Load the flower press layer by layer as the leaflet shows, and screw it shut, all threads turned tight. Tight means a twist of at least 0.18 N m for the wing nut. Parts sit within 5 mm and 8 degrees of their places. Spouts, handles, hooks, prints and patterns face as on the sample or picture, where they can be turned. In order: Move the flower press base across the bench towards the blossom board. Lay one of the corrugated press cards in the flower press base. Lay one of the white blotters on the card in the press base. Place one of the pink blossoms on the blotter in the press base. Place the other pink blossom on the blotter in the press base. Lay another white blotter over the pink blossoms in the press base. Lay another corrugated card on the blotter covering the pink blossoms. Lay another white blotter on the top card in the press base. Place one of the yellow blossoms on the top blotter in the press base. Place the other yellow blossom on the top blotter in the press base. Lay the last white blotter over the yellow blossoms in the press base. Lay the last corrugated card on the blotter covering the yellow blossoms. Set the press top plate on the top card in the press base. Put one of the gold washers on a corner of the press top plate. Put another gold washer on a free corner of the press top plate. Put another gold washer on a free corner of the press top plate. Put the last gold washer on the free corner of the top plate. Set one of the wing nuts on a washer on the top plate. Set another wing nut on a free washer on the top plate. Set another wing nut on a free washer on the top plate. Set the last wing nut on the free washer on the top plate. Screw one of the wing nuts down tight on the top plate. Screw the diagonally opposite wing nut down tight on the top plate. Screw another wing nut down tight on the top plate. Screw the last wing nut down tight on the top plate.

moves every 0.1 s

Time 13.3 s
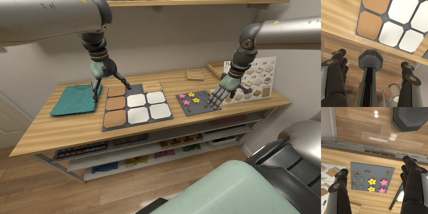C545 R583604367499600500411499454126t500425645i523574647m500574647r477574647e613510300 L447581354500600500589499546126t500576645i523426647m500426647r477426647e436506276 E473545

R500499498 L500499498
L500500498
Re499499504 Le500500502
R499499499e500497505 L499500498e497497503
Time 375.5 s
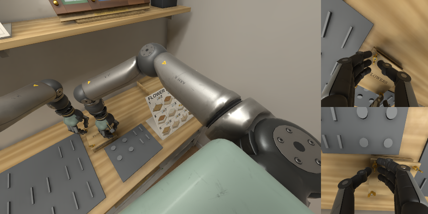C549 R429653334499600500431499428012t500484645i523514647m500514646r477514646e496545335 L387652340500600502534499594012t500515644i523485646m500485647r477486646e398553269 E466549

R501497500500444500500 L502498498500444499500
R501499499500442500500 L501498499500442499500
R501500499500441500500e491484490 L501499498500441500500
R501499499500442500500 L502499498500442500500
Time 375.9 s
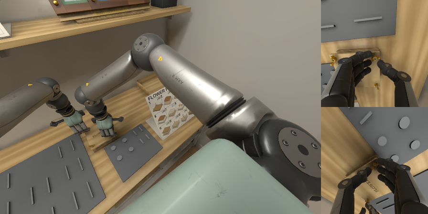C549 R429652334499600499521499402013t500484645i523514647m500515646r477514646e494538332 L388652339500600502441499580012t500516644i523485646m500485647r477486646e397558268 E466549

R501499499500443500500 L502499498500443500500
R502499500500443500500 L501499498500443500500e506506505
R502499500500443500500 L502499499500443499500e506503506
R501499500501444500500e495497494 L501499499500444499500e506501504
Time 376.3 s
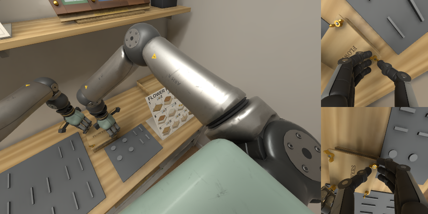C549 R429652334499600499588500453013t500484645i523514647m500515646r477514646e491531328 L388652340500600501400500507012t500516644i523485646m500485647r477486646e398561269 E466549

R501501499501445500500e498504499 L502500498500445500500e504498504
R501502499500444500500e499506501 L502501499500444500500
R501506499500459500500e499510502 L501505499500459500500
R501511499500481500500e500517505 L501511498500481500500
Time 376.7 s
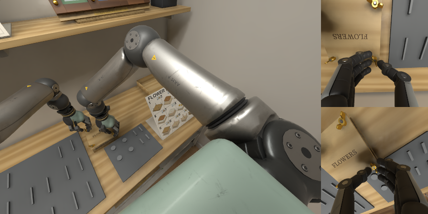C549 R429654334499600499598501520013t500484645i523514647m500515646r477514646e491533328 L387654340500600501418501442012t500516644i523485646m500485647r477486646e398562269 E466549

R500509499500511500500e505530512 L502510498500511500500
R500504500500539500500e510536516 L501505498500539500500
R502500500500555500500e510530513 L501499499500555500500
R502499499500559501500 L502498498500559501500
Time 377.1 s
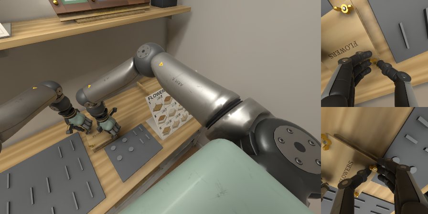C549 R429656334499600499596500472013t500484645i523514647m500515646r477514646e495545334 L387656339501600501401501487013t500516644i523485646m500485647r477486646e399561269 E466549

R501499499500559500500 L502498498501559501500
R501498499500557500500e502515503 L501498498500557500500
R501499499500556500500t500501500 L501499499500556500500t500499500
R501499499500557500500m500499500e500514501 L502499499500558501500
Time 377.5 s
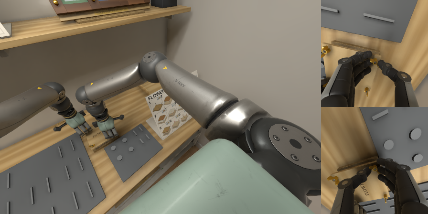C549 R430656334499600499539500408014t500483645i523514647m500515647r477514646e497552336 L388656339500600501426500568014t500517645i523485646m500485647r477486646e399557270 E466549

R501499499500559501500 L501498499500559501500
R500499499500559501500 L502499499500558500500
R500498499500559500500e500512498 L502499499500559500500t500499500
R500499500500557500500e497506498 L502498499500558500500
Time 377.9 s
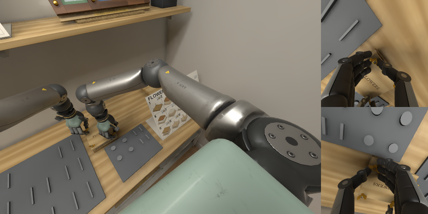C549 R430656334499600499453499412014t500483645i523514647m500515647r477514646e499558337 L387657339500600501507499600013t500517645i523485646m500485647r477486646e400551270 E466549

R500499499500556501500e498502499 L502499498500556500500
R501499499500557501500m500498500e499502499 L501499497500556500500e502497502
R501499500500557500500e498500498 L501498498500557501500e501504502
R501500499500556500500 L501501498500557501500t500498500
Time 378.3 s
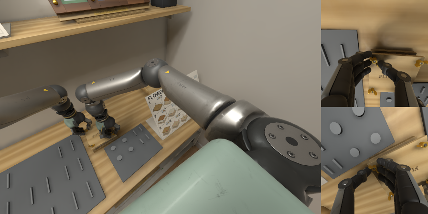C549 R429656334499600499401499487014t500483645i523514647m500515647r477514646e498558337 L388656339500600501586499551014t500517645i523485646m500485647r477486646e400548271 E466549

R501497499500541500500 L500498499500541500500e505500503
R502496499500498500500 L501496498500498500500
R501494499500459500500m500498499 L501494498500459500500
R501491499500444500500 L501491497500443499500
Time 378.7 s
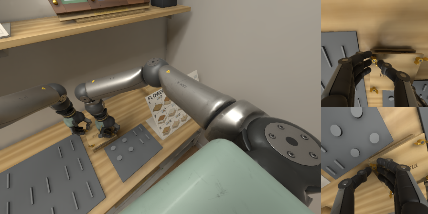C549 R429655334499600499402499482012t500484645i523514647m500514647r477514646e499557337 L388655339500600501583499556013t500516645i523485646m500485647r477486646e400548270 E466549

R501490499500441500500m500500499 L501490498500440499500t500500499
R501493499500441500500m500501500e495480497 L501493498500441500500
R502497499500442500500e494481495 L501496499500442500500t500501500
R502498500501442500500 L502498498500442500500
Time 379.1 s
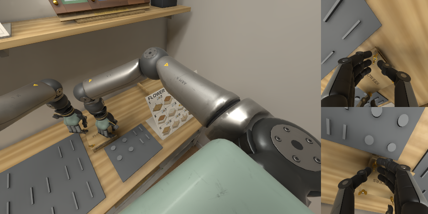C549 R429652334499600499462499407012t500484645i523514647m500514646r477514646e498549337 L387652340500600501496499600013t500516645i523485646m500485647r477486646e398553269 E466549

R501499500501442500500 L502499498500443500500
R501499499500440499500 L502499499500441500500
R501499499500442499500e492484492 L501499499500442500500
R501499499500442500500 L501499498500442499500
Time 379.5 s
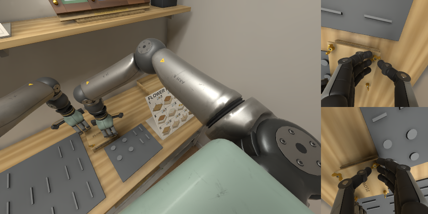C549 R429652334499600499549500413012t500484645i523514647m500514646r477514646e495542334 L388652340500600501420499560013t500516645i523485646m500485647r477486646e398558269 E466549

R502499499500442500500 L502500498500442499500
R502500499500442500500e491485490 L501499498500442500500e505508504
R501500500500443500500 L502499498500443500500e505502504
R501501500500445500500 L501500498500444500500e505501504
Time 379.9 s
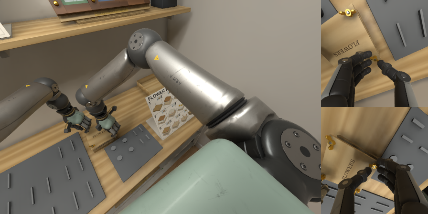C549 R429653334499600499598500482012t500484645i523514647m500514646r477514646e492535330 L387653339500600501403500477013t500516645i523485646m500485647r477486646e398561268 E466549

R501503499500448500500 L501503498500447500500
R501508499500468500500e497508499 L502508499500468500500e508506505
R500510500500493501500e502521508 L502511499500493500500
R501508499500523501500e510532516 L502507499500523500500
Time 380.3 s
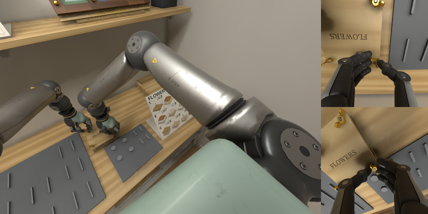C549 R429656334499600499598501519012t500484645i523514647m500514646r477514646e491536330 L388656340500600501418501443013t500516645i523485646m500485647r477486646e399562270 E466549

R501502500500547500500e511530515 L502502499500547500500
R502499500500557500500 L501498499500557500500
R501499499500559500500 L501498498500559500500
R501499499500559500500 L501499498501559501500
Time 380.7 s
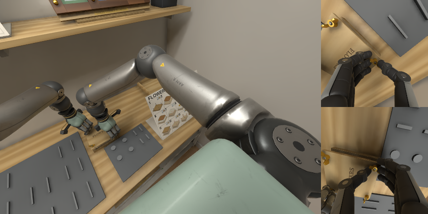C549 R429656334499600499576500434013t500484645i523514647m500515647r477514646e496546335 L388656339500600501404500529014t500517645i523485646m500485647r477486646e399559270 E466549

R501499499500558500500e502516502 L501499499501559501500
R501499499500558500500 L501499499500558500500t500499499
R501498499500556500500e501513501 L502498499500556500500
R501499499500557501500 L502498499500557501500
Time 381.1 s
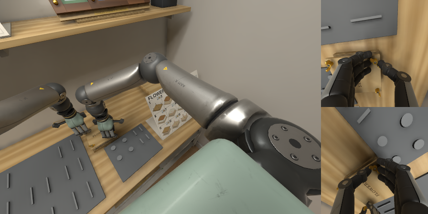C549 R430656334499600499498499400014t500484645i523514647m500515647r477514646e497553336 L387656339500600501462499593014t500517645i523485646m500485647r477486646e399554270 E466549

R500499499500558501500 L501498499500557501500e508487505
R500498499500557500500 L501498498500557500500
R500499500500557500500e498507498 L502499498500557500500e505495504
R500499499500556501500e498503499 L502499498500556500500e503500503
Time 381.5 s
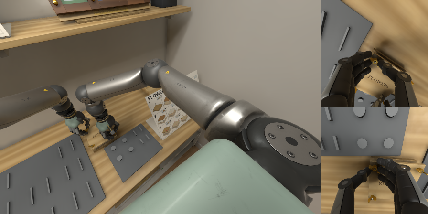C549 R429656334499600499422499437014t500484645i523514647m500515647r477514646e499558337 L387656339500600501546499589014t500517645i523485646m500485647r477486646e401548271 E466549

R500498500500556501500e498501499 L501499498500555500500t500498499e502503502
R502499500500556500500m500499500e498499498 L502499498500555500500t500498500e502504502
R501499499500555500500e497502498 L501499498500555501500
R501499499500541500500m500498499 L501499498500542501500t500498500
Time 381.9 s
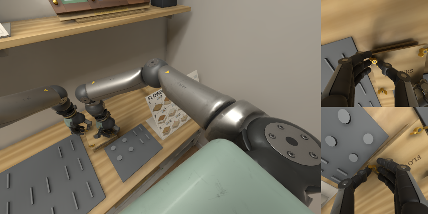C549 R429656334500600499401500513013t500483645i523514647m500515647r477514646e499558337 L388656339500600501596500527013t500516645i523485646m500485647r477486646e401546271 E466549

R501499499500520500500 L501499498500519500500
hold
hold
R501497499500475500500e496482497 L500497497500475500500e498513500
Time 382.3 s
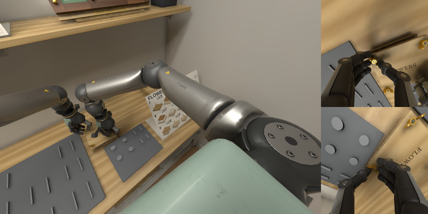C549 R429656334500600499402500519013t500483645i523514647m500514646r477514646e499559337 L388656339500600501597500523013t500516645i523485646m500485647r477486646e401545271 E466549

R502494499500450500500m500499500 L501494497500450500500
R501491499500442500500 L500492497500443500500t500500499
R501491498500444500500m500501500 L501491498500444500500t500501500
R501492499500443500500m500501500 L502492499500443500500
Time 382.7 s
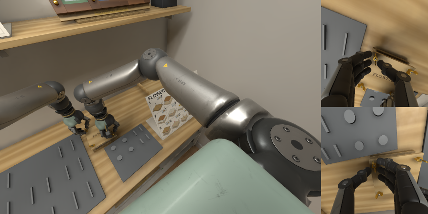C549 R429653334499600499416499446012t500484645i523514647m500514646r477514646e498549336 L388653339500600501555499583012t500515644i523485646m500485647r477486646e399551270 E466549

R502496500500442500500 L502495499500442500500
R502498500500441500500 L502498498500441499500
R502498499500442500500e492484492 L501498499500442500500
R501499499501442500500 L501499498500442500500
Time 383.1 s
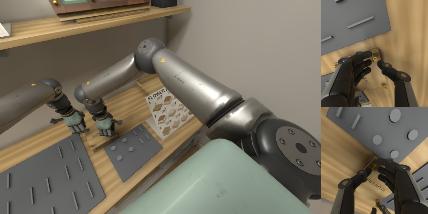C549 R429652334499600499500499400013t500484645i523514647m500514646r477514646e496542334 L388652339500600501460499592013t500516645i523485646m500485647r477486646e398556269 E466549

R501499499501440500500 L502499498500440500500
R501500500500441499500e491485489 L501499498500441500500
R501499500500441500500 L502499499500442500500
R502499500500442500500 L501499498500442500500
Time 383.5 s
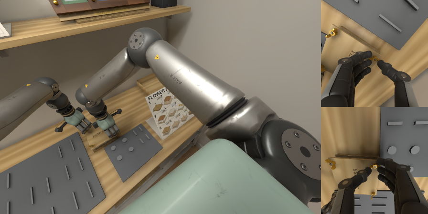C549 R429652334499600499570500429013t500484645i523514647m500514646r477514646e493534330 L387652339500600501407500537013t500516645i523485646m500485647r477486646e398560269 E466549

R502499499500443500500e493492492 L502499498500442500500e504503503
R501500499500444500500e495499495 L502501498500443500500e505498503
R501502499500446500500e497503499 L501502499500446500500e506499504
R501507499500461500500e498509501 L501505499500462500500
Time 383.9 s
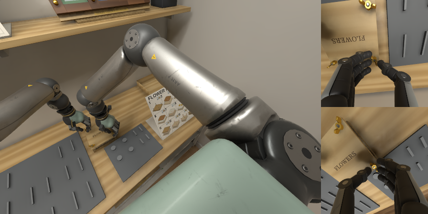C549 R429653334499600499599501513013t500484645i523514647m500514646r477514646e491532328 L387653340500600501415500448013t500516645i523485646m500485647r477486646e398560269 E466549

R501511500e500517505 L501510499500485500500
R500509499500514501500e506530513 L502510498500514500500
R500504499500541500500e512534517 L502504498501541500500
R502500500500555500500e509528512 L502499499501555500500
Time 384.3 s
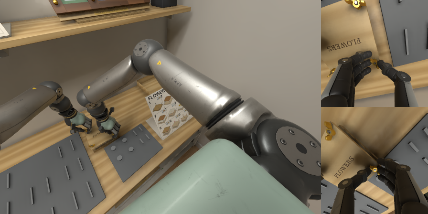C549 R429656334499600499600501491013t500484645i523514647m500515646r477514646e494542333 L388657339500600501405501468013t500516645i523485646m500485647r477486646e399561269 E466549

R502498499500559500500 L501498498500559500500
R501498499500558500500 L501498498500557501500
R501499499500557500500 L501499498500556501500
R501499499500556500500e501513502 L501498498500556500500
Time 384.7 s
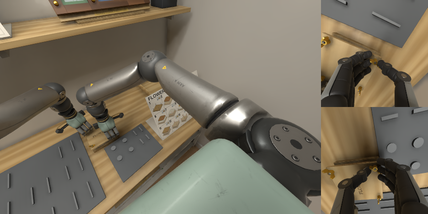C549 R430657334499600499547499412014t500483645i523514647m500515646r477514646e497551336 L387657339500600501421500561014t500517645i523485646m500485647r477486646e399557270 E466549

R501499499500557500500m500499500 L501498498500558500500
R500499499500559500500 L501499498500560501500
R500499499500559500500 L501499499500559501500
R500498499500558501500 L502499499500558500500
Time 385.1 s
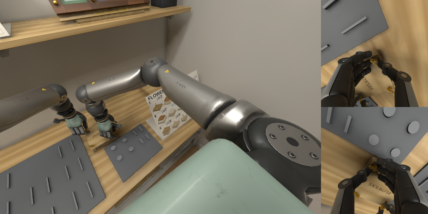C549 R430656334499600499462499408014t500483645i523514647m500515647r477514646e498557337 L387657339500600501497499600014t500517645i523485646m500485647r477486646e400551270 E466549

R500499499500557501500m500498500e499507500 L502499499500557500500t500498500
R500499500500557500500e497501498 L502498499500557500500e505497504
R500498500500557500500e497500498 L502499498500557500500e503502503
R501499500500556500500e498499498 L502499498500555500500t500498499e503503502
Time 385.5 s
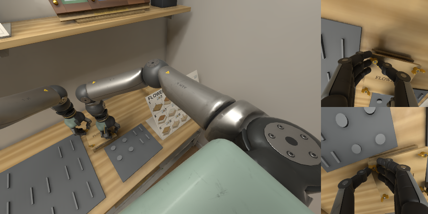C549 R430656334499600499405499469013t500484645i523514647m500514647r477514646e499558337 L387656339500600501574499567013t500516645i523485646m500485647r477486646e401548271 E466549

R501499500500555501500e498502499 L502499498500555500500e502504501
R501498499500539501500 L501498498500538500500
R501496499500496500500 L501496497500495500500
R501494499500458500500 L501493498500459500500
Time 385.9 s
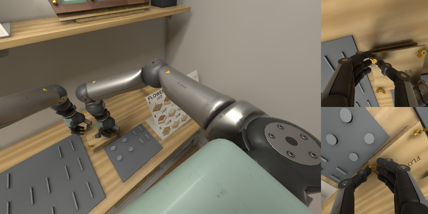C549 R429656334499600499400499502013t500484645i523514647m500514647r477514646e499558337 L388656339500600501592499539012t500516645i523485646m500485647r477486646e400548270 E466549

R501491499501443500500 L500491498500444500500
R502491499501442499500m500501500 L501491498500441500500t500501500
R501493499500442499500 L502494498500441500500
R501496499500441500500 L501496498500441500500
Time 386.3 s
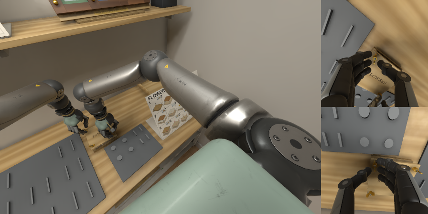C549 R429652334499600499443499418013t500484645i523514647m500514647r477514646e498551337 L387652339500600501519499598013t500516645i523485646m500485647r477486646e398552269 E466549

R501498499500440500500 L501498498500441499500
R502499499500441500500e494483494 L502499499500441499500
R501499499500442500500 L502500498500442500500
R501499500500442500500 L502499498500442500500
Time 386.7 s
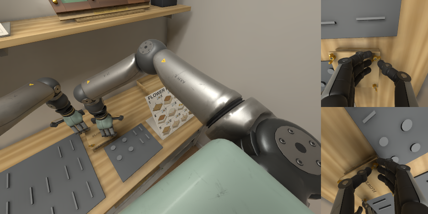C549 R429651334499600499529499404013t500484645i523514647m500515647r477514646e496543335 L388652339500600501435499576013t500516645i523485646m500485647r477486646e397557269 E466549

R501499499500442500500 L501498498500441500500
R502500499501442500500e491483490 L501500498500442500500
R502500499501443500500 L501499498500443500500
R501499499500444500500 L502499498500444499500e506502505
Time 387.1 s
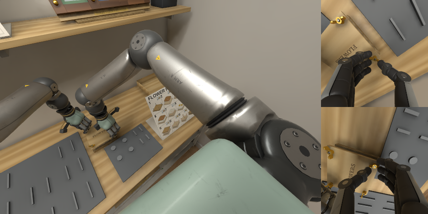C549 R429652334499600500587501451013t500484645i523514647m500515647r477514646e493536331 L387652339500600501400500510013t500516645i523485646m500485647r477486646e398561268 E466549

R501501500500443500500 L502501498500443499500e505498505
R501503500500447500500e494496493 L502502499500447500500
R501508499500468500500e498511501 L502508499500468500500
R500511500500493500500e503521508 L501511499500493500500
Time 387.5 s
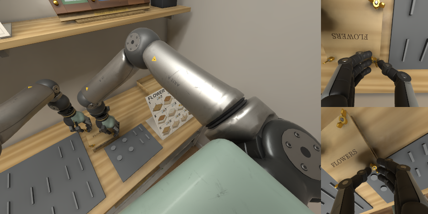C549 R429655334499600499598501520013t500484645i523514647m500515647r477514646e491534329 L388655340500600501418501442013t500516645i523485646m500485647r477486646e399563269 E466549

R500508499500523500500e509534515 L501507499500523500500
R501502499500547500500e512534516 L502502498500547500500
R503499500500558500500 L502499498500558501500
R502498499500558500500 L501498498500558501500
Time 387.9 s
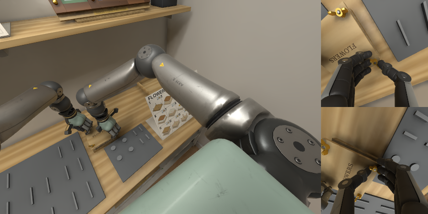C549 R429656334499600499588500453014t500483645i523514647m500515647r477514646e495546334 L388657339500600501400500507014t500517645i523485646m500485647r477486646e399561269 E466549

R501498499500558500500 L501498498500558500500
R501499499500557500500e501513502 L501498498501557500500
R501499499500557500500m500499499 L501498499501557500500t500499500
R500498499500557500500 L501499498500557501500
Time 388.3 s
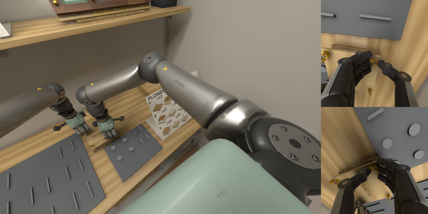C549 R430657334499600499521499402015t500483645i523514647m500516647r477514646e497553336 L387657339500600501441499581014t500517645i523485646m500485647r477486646e399557270 E466549

R500499499500558501500m500498499 L502498499500559501500
R500498500500559501500 L502499499500559500500t500498500
R500498499500558500500m500497499e499507498 L502499499500557500500
R500499499500557500500t500502499e497503498 L501499498500556501500
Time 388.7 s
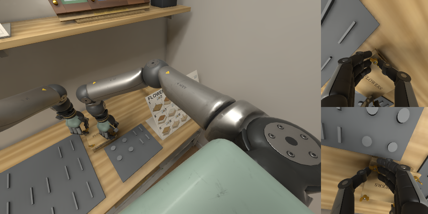C549 R430657334499600499446499416015t500483645i523514647m500516647r477514646e499558337 L387657339500600501515499599014t500517645i523485646m500485647r477486646e400551270 E466549

R499498499500556501500m500496499e497501499 L502499498500556500500
R500498500500556501500e498499498 L502499498500556500500t500498499e504498502
R500498500500556501500e497500498 L502499498500556500500e502504501
R500499499500556500500e497499497 L501500498500556500500
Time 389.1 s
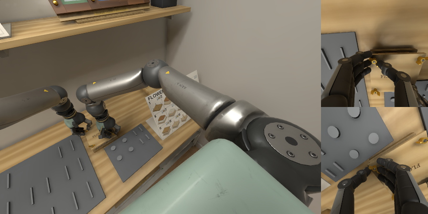C549 R430657334499600499400499495014t500483645i523514647m500515647r477514646e499559337 L387657339501600501589499545012t500516645i523485646m500485647r477486646e401548271 E466549

R500498499500541500500t500503499 L501499498500541500500e505499503
R501498500500520500500 L501499498500519501500
R501499500t500504499
hold
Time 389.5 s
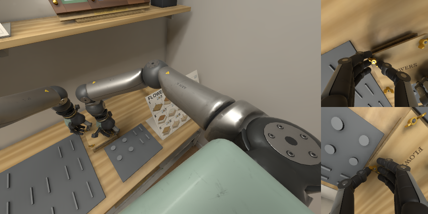C549 R429657334500600499403500523014t500483645i523514647m500515647r477514646e499559337 L387656339500600501598500519013t500515645i523485646m500485647r477486646e401546271 E466549

hold
Rt500504499m500496499
Lt500500501
Rt500504499m500496498 L502498499
Lt500501500
hold
Rt500504499 L501499499m500502499
hold
R501498499500495501500e497491499 L501498499500495500500
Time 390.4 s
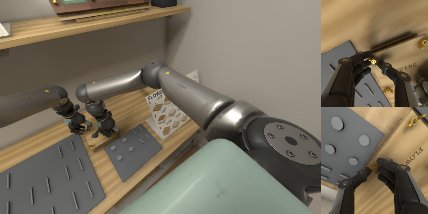C549 R429657334500600499403500522014t500484645i523514647m500515647r477514646e499559337 L388656339500600501598500519014t500516645i523485646m500485647r477486646e401546271 E466549

R501495499500473501500m500495498e495479498 L502496499500473500500e500512501
R502493499501452500500t500504498e494476497 L502494499501452500500m500502500
R502492499501444499500m500497499 L501492497501444499500
R501491499500444500500t500499500m500500501 L500490498500444499500m500500501
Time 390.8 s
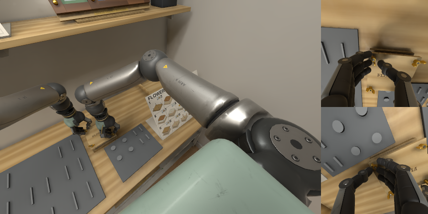C549 R429654334499600500407499463006t500487644i523514647m500511645r477514646e497549336 L388654340500600502570499571012t500516645i523485646m500487646r477486646e399550270 E466549

R501493499500443500500t500497501m500503501 L501493498500443499500m500499500
R502495500500442500500m500503501 L502496499500442500500
R502497499500442499500 L502497498499442500500
R501499499500442499500 L502499498499442499500
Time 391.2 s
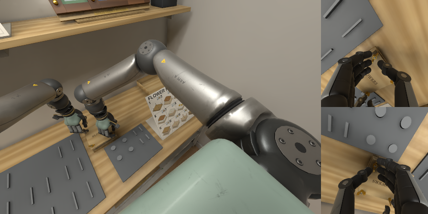C549 R429652334499600499469499405011t500485645i523514647m500514646r477514646e496542334 L388652339500600501489499599013t500516645i523485646m500486646r477486646e398555269 E466549

R501500499500442500500e492485491 L501499499500442500500
R501499500500441500500 L501499498500441500500
R502499499501441500500 L502499498500441500500
R502499499500442500500 L501499498500442500500
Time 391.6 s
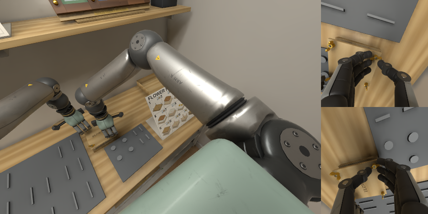C549 R429652334499600500555500416012t500485645i523514647m500514646r477514646e493535330 L388652340500600501416500554013t500516645i523485646m500486646r477486646e398560269 E466549

R502499499500443500500 L502499498500443500500
R501499500500444500500e495495494 L501499498500444500500e505501503
R501501500500444500500e497503499 L501501498500444499500e504499504
R501503500500446500500e499507501 L502502499500446500500e506499504
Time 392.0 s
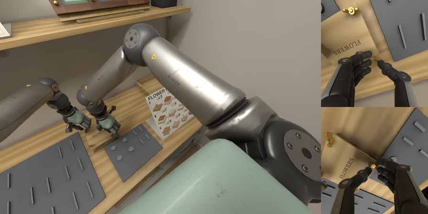C549 R430652334499600499597500477012t500484645i523514647m500514646r477514646e491532328 L388653340500600501402500482013t500516645i523485646m500486646r477486646e398561269 E466549

R501507499500463500500e499513503 L502507499500462500500
R500511499e500519506 L501510499500487500500e508503505
R500509499500511501500e506527511 L501509498500515500500e507498505
R500503499500529501500e511530515 L501503498500538500500
